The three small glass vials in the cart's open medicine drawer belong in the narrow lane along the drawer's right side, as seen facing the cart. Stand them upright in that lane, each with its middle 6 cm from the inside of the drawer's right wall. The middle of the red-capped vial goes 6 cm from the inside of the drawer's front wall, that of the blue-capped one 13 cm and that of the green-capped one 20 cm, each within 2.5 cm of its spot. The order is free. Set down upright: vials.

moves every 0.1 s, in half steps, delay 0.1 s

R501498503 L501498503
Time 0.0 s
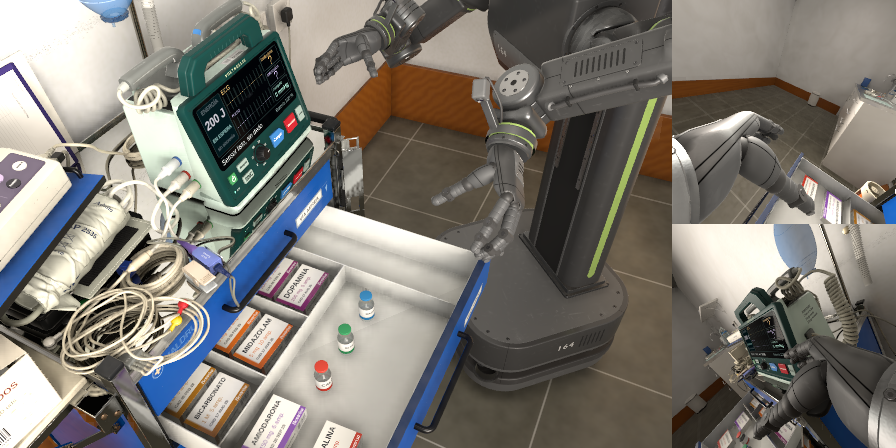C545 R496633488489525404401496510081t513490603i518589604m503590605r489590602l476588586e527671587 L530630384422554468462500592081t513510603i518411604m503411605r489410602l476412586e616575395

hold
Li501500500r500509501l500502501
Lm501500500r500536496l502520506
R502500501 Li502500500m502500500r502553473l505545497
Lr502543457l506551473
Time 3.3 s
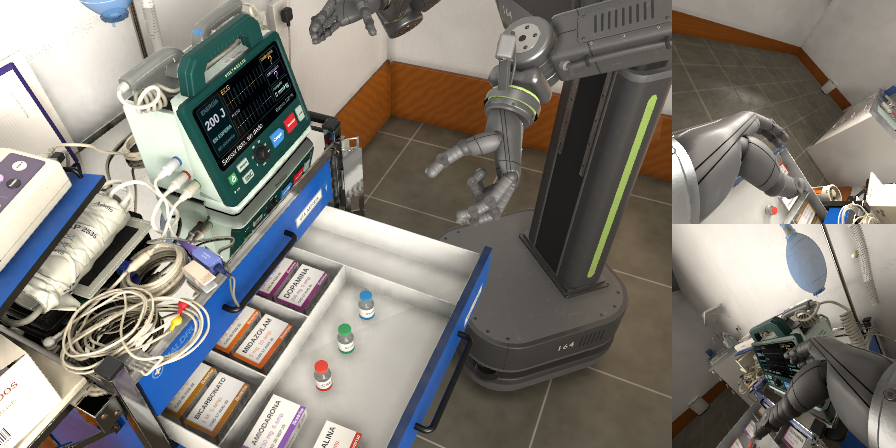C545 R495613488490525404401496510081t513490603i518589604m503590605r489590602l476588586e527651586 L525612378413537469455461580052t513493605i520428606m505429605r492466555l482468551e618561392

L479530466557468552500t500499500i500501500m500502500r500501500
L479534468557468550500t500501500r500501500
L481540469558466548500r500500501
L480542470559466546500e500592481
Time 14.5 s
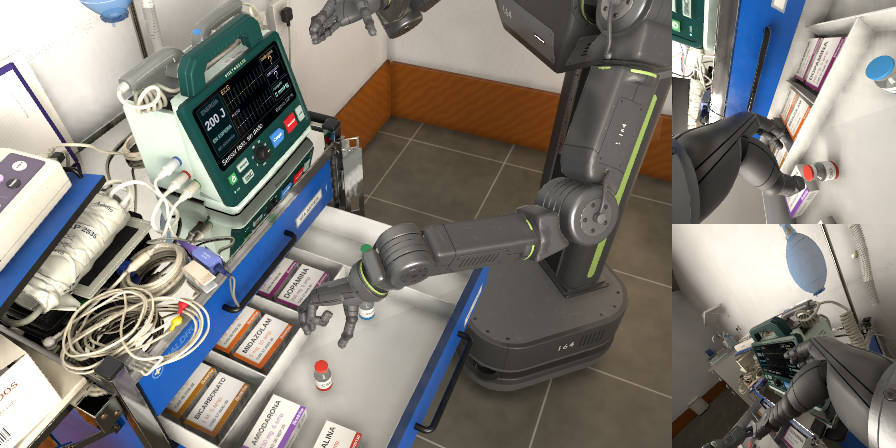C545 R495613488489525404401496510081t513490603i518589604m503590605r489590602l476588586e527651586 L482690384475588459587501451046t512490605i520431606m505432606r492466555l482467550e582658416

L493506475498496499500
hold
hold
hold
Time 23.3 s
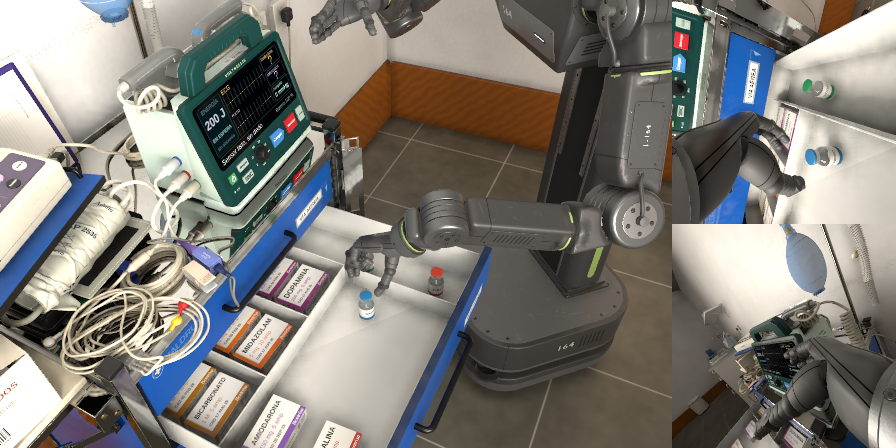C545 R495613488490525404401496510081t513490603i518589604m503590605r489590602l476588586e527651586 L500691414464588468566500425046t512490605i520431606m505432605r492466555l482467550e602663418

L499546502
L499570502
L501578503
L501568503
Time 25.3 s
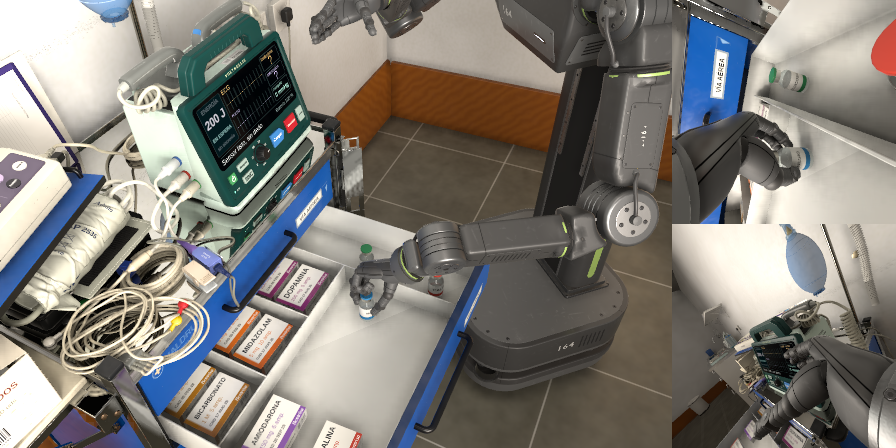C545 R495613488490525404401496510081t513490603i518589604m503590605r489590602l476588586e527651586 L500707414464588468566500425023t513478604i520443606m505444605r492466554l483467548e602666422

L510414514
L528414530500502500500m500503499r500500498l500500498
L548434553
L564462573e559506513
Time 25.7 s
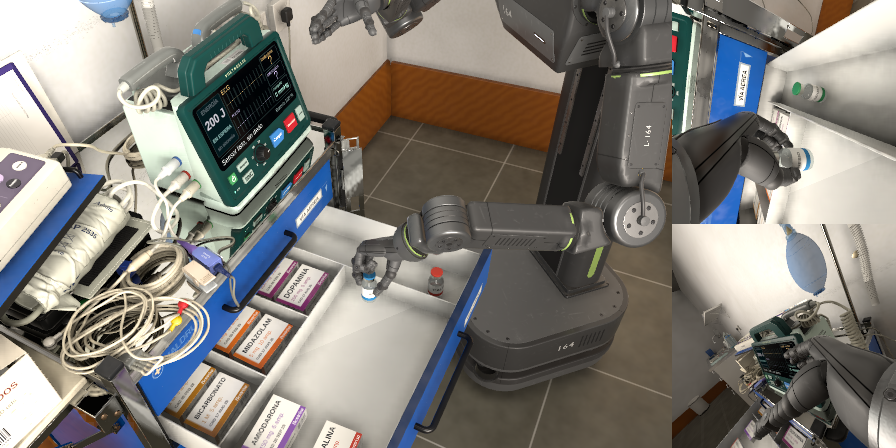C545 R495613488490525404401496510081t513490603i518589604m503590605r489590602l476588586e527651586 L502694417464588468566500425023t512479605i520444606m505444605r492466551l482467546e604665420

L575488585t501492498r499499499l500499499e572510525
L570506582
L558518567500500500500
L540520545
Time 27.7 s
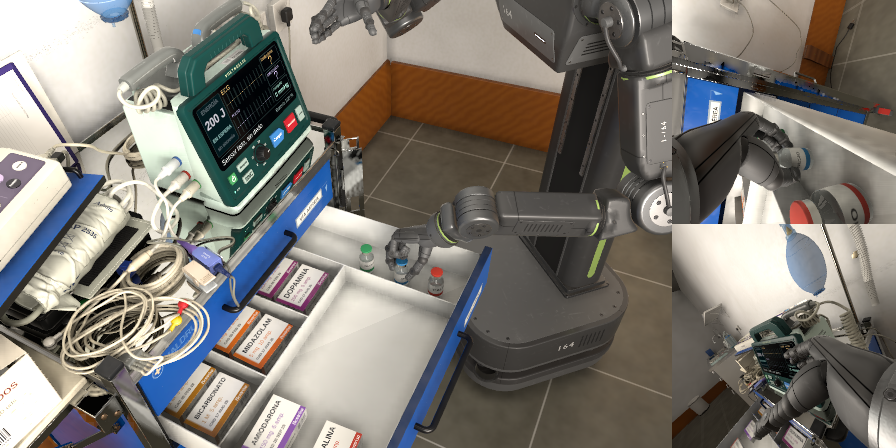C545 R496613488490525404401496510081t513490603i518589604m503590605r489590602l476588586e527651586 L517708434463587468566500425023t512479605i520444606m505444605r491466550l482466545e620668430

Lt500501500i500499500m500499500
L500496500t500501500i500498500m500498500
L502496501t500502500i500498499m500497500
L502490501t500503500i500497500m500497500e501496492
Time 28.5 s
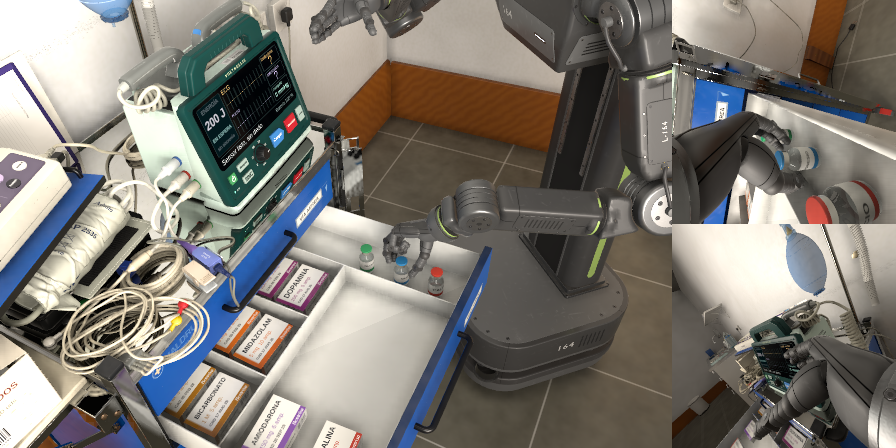C545 R495613488490525404401496510081t513490603i518589604m503590605r489590602l476588586e527651586 L517703434464588468566500425043t512489605i520433606m505434605r491466552l482467547e620668429

L507392479r500500502l501501502e490484461
L512398462l501500501e493476449
L516418451l500500502
L516442451r500500501l500500501
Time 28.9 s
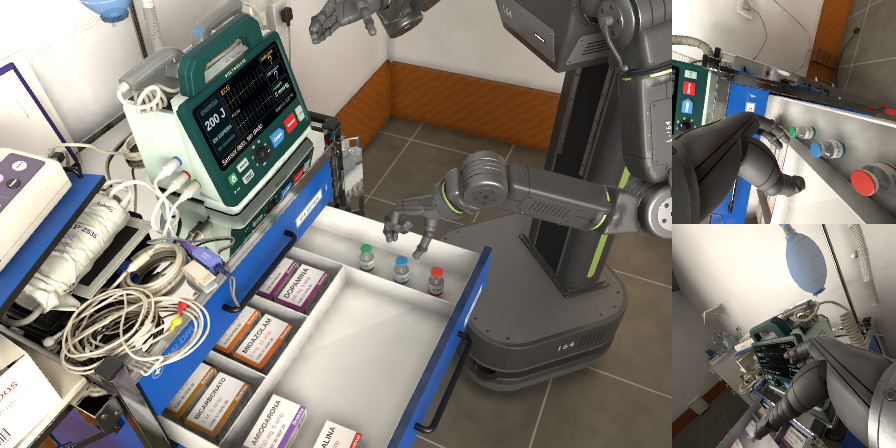C545 R495613488490525404401496510081t513490603i518589604m503590605r489590602l476588586e527651586 L518686430463587468566500425047t513490605i520431606m505431605r491466554l482467549e619665424

L511466466
hold
hold
hold
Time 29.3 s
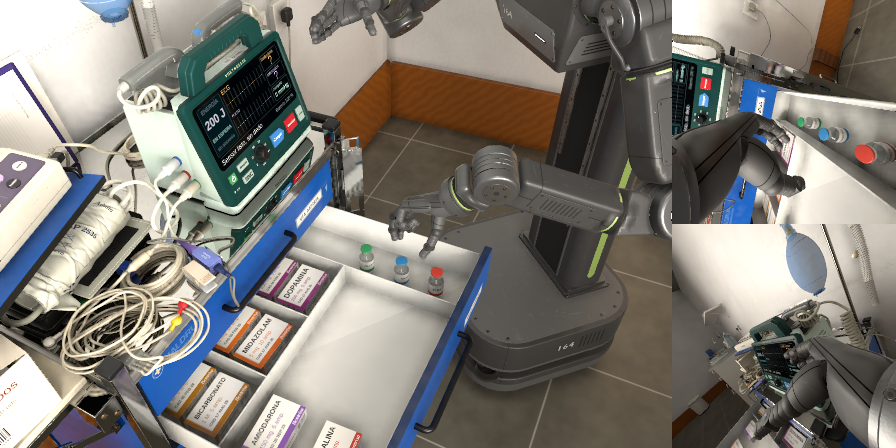C545 R496613488490525404401496510081t513490603i518589604m503590605r489590602l476588586e527651586 L520681425464588468566500424047t512490605i520431606m505431605r491466555l482467550e620662419

hold
hold
hold
hold
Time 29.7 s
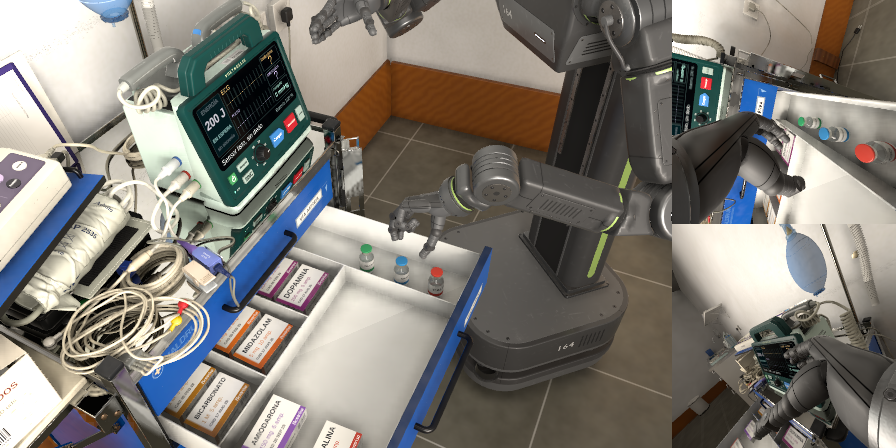C545 R495613488490525404401496510081t513490603i518589604m503590605r489590602l476588586e527651586 L520681424464588468566500425047t512490605i520431606m505431605r491466555l482467550e620662419

hold
hold
hold
hold
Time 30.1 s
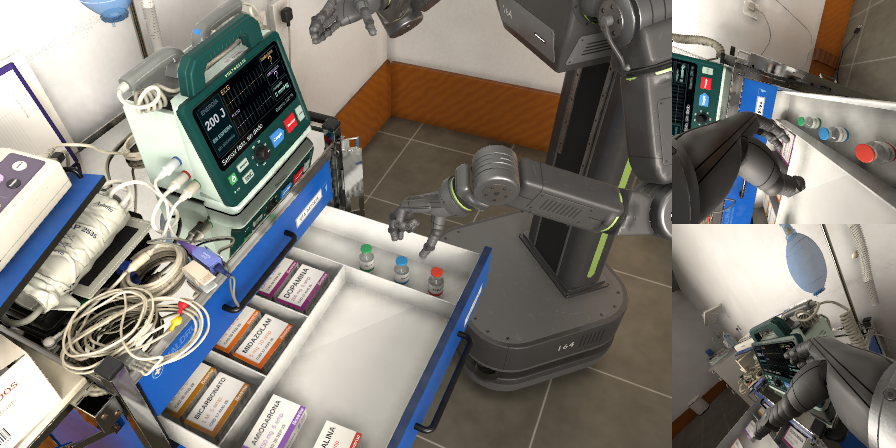C545 R496613488490525404401496510081t513490603i518589604m503590605r489590602l476588586e527651586 L520681424464588468566500425047t512490605i520431606m505431605r491466555l482467550e620662419

hold
hold
hold
hold
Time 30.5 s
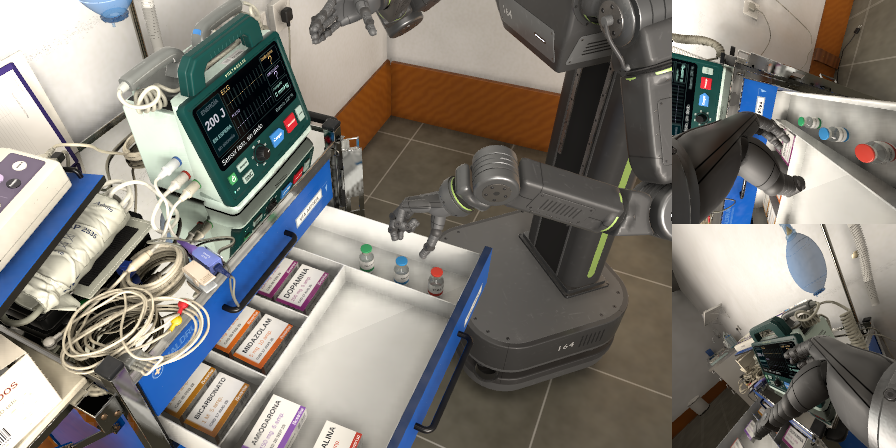C545 R495613488490525404401496510081t513490603i518589604m503590605r489590602l476588586e527651586 L520681424464588468566500425047t512490605i520431606m505431605r491466555l482467550e620662419

hold
hold
hold
hold
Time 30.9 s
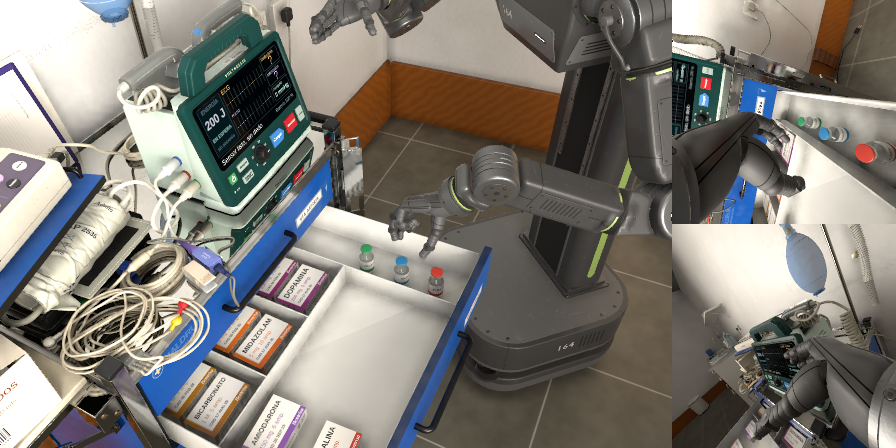C545 R495613488490525404401496510081t513490603i518589604m503590605r489590602l476588586e527651586 L520681424464588468566500425047t512490605i520431606m505431605r491466555l482467550e620662419

done
